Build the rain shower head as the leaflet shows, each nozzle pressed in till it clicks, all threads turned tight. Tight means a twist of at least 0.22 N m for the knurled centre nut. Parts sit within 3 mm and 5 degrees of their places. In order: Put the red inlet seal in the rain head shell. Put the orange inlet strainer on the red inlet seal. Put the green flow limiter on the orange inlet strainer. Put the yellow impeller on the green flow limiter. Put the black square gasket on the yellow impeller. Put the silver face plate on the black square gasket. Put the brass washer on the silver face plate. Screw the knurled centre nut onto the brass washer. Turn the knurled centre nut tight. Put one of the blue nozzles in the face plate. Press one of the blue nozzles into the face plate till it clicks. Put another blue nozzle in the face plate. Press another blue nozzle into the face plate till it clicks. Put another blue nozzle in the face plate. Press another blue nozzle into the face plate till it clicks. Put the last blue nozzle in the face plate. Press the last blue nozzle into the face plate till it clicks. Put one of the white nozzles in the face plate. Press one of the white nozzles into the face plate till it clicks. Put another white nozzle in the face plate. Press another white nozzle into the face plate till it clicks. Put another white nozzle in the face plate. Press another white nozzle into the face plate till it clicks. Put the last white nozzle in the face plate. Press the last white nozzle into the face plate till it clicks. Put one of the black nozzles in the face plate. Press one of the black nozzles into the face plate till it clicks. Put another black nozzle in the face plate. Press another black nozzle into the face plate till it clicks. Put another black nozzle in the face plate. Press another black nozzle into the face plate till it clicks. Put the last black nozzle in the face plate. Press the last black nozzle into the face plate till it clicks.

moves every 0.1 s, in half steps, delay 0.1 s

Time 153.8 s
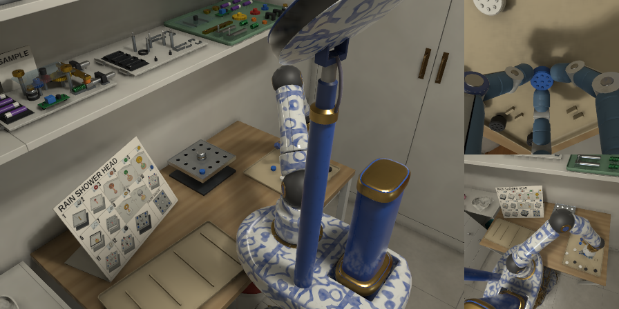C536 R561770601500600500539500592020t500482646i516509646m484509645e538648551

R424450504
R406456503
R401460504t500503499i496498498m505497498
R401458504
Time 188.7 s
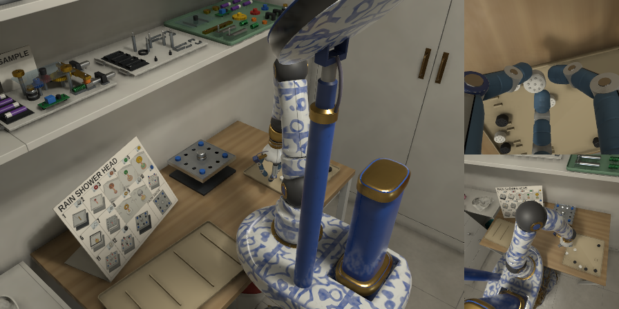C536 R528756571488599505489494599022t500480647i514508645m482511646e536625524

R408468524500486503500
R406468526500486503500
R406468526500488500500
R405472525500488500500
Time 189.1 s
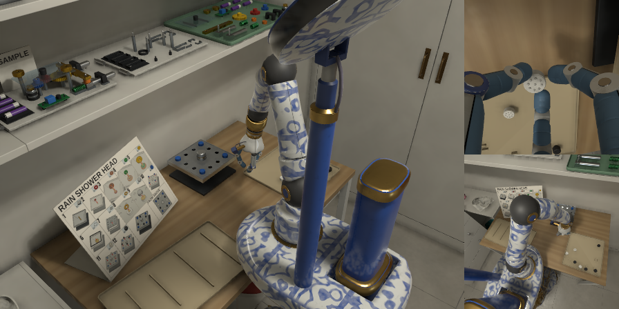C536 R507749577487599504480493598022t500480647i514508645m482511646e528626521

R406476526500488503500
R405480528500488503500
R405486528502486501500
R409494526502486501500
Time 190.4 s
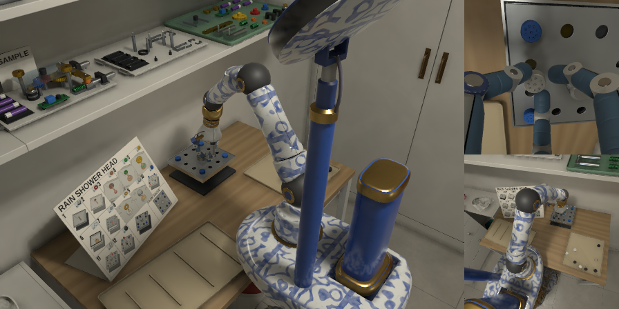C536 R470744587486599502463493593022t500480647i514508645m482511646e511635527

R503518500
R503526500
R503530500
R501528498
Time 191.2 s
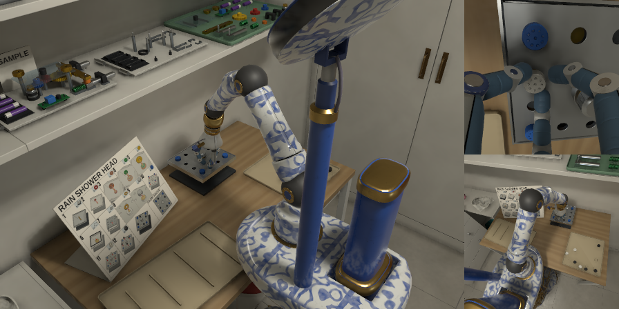C536 R471753587486599502463493593021t500480647i514508645m482511646e509638531

hold
hold
R500502500496500502500
R502500501494500505500
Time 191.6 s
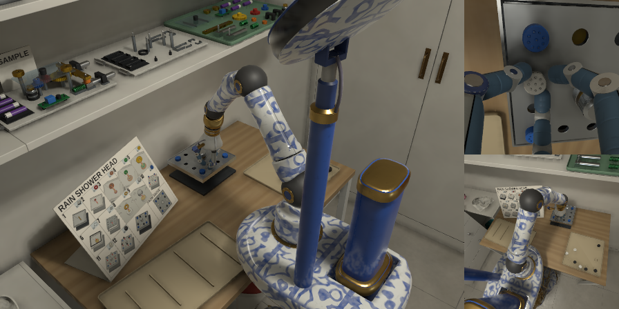C536 R471753587486599502463493593022t500480647i514508645m482511646e509638531

R503498502487500510500e515508519
R503496502482500517500
R502496504478500518500
R504496505478500518500
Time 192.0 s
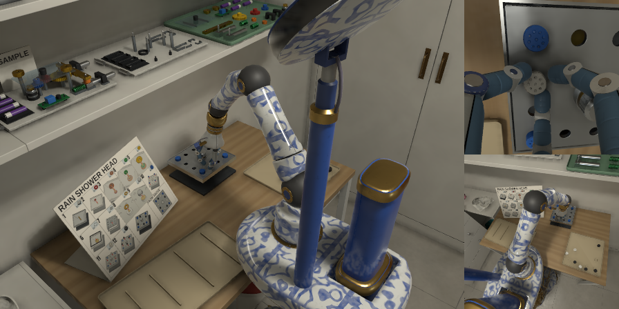C536 R471753587479598493463498593022t500480647i514508645m482511646e512640535

R505498504483500515500
R503500502491500511500
R502506501496500505500
R500510500
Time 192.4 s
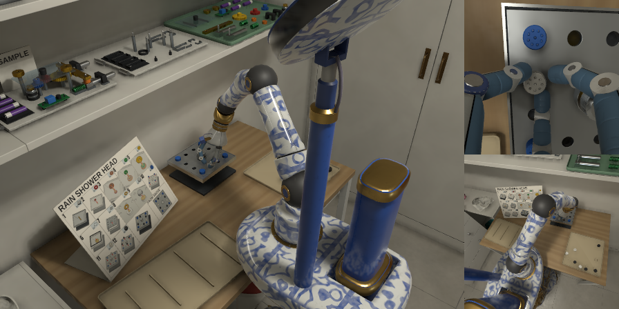C536 R471753587468593482463505593022t500480647i514508645m482511646e518643541

hold
hold
hold
R500500500
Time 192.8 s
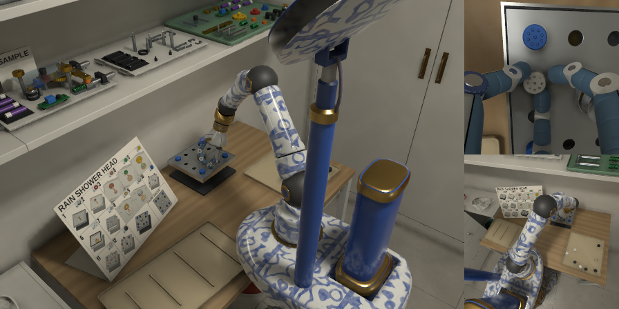C536 R471753587468593481463506593021t500479647i514508645m483511645e518644542

hold
hold
hold
R500500500
hold
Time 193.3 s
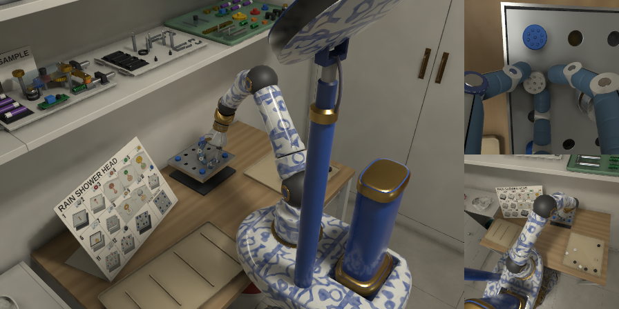C536 R471753587468593481463506593021t500479647i514508645m483511646e518643542

hold
hold
R500502500t500504499m501497500
R500506500t500501500m500499500
Rt500499500i501500500m499500500
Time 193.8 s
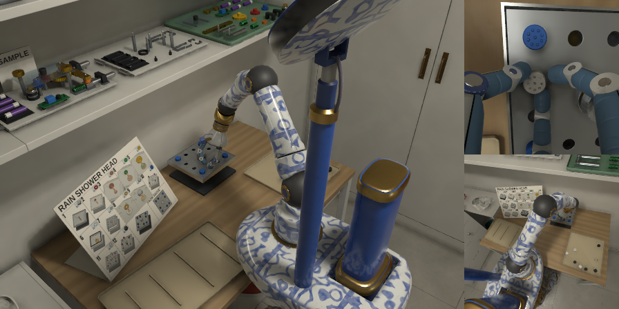C536 R471753587468593481463506593021t500479647i514508645m483511646e518643542

Rt500499499i502501500m498501500
Rt500499499m496502501
R498500499t500498499i503502500
R498488499t500497500i503502500m494503501
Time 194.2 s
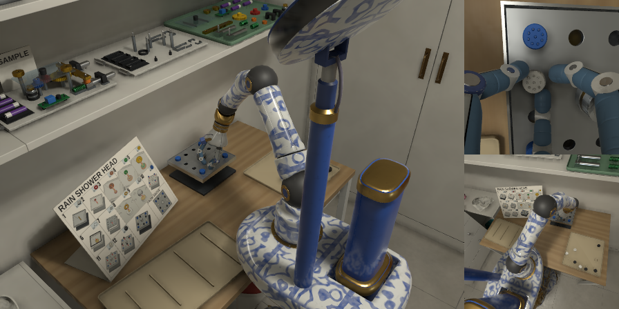C536 R472754587468593482463506593024t500477647i515509645m484511645e518644542

R500476500500498500500m494503501
R500470500i503502501m497501501
R500470500t500504500i501500502m500499501
R501484498505500491500t500506500i499499502m502498501
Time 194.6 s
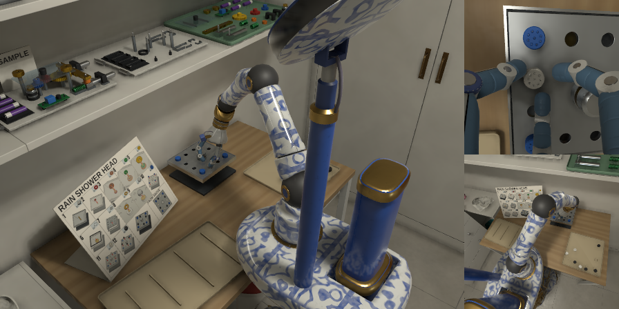C536 R471749587468593481462506592032t500474647i518511645m478513646e518642540

R501496498511500483500t500506500i497498501m503497501
R500504497512500479500t500506500i495497500m504497500
R500504497513500477500t500506500i495497500m505497500
R501504498513500477500t500506500i495497500m505497500
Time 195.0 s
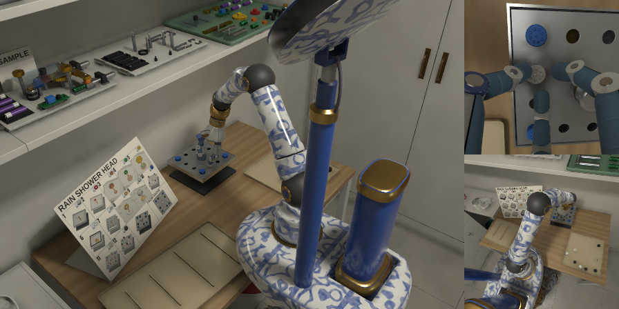C536 R472748587478597487463504593024t500481647i516509647m481511647e514640536

R500504497513500477500t500506500i495497500m505497500
R500504497514500478500t500506500i495497500m505497500
R501504498513500480500t500506499i495497499m505497499
R501502498507500488500t500506499i495497499m505497499
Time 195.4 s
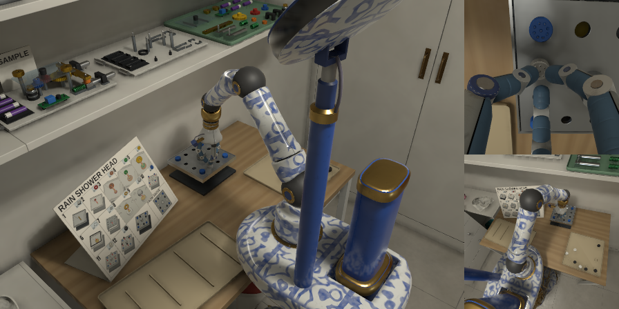C536 R472749587495600496463501593009t500489647i510506647m487507647e507639530

Rt500505500i495497500m505497500
R500500500501500498500m504498500
Rm504498500
Rt500503499i496497498m502499499
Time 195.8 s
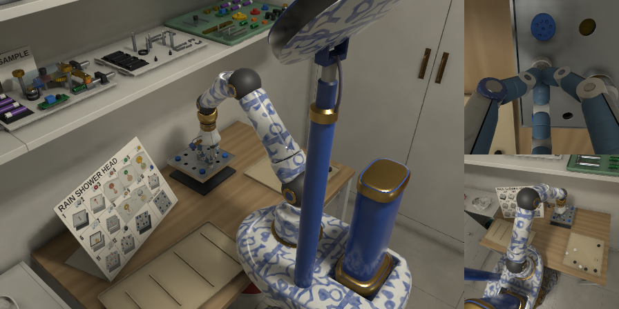C536 R473749587500600500463500593001t500493648i507504648m491505647e504640529

Rt500505497i494496496m504498497
Rt500499499i500499498m499501499
R500498500t500486500i511506499m490506500
Rt500479499i518510499m484509500
R500496500t500481499i517509500m485509500
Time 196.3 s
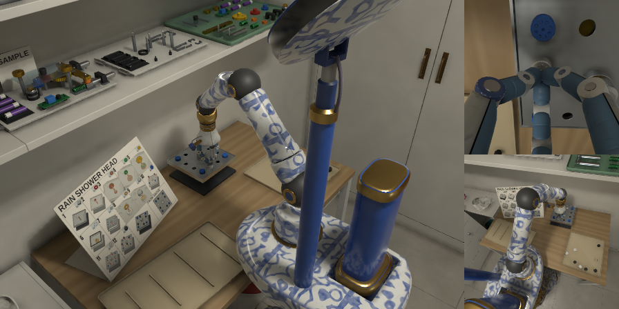C536 R473749587500600500463500593005t500490647i508505647m490506647e504639529

Ri511506500
R500496500
Rm498501500
hold
